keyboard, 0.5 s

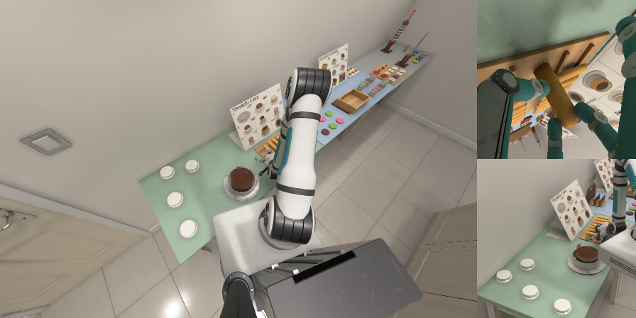R 206 819 549, 11 62 78, 11 -79 61, 40, tips 0 -26 144, 93 -30 143, 19 22 145, -19 22 145, -94 -30 143. Base. Camera 888, 0 84 54, 100 0 0

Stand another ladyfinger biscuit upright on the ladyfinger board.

> f6 s2 z13 thumb 0 -7 2 index 17 -5 -11 middle 3 6 2 ring -5 6 3 little -17 -6 -11
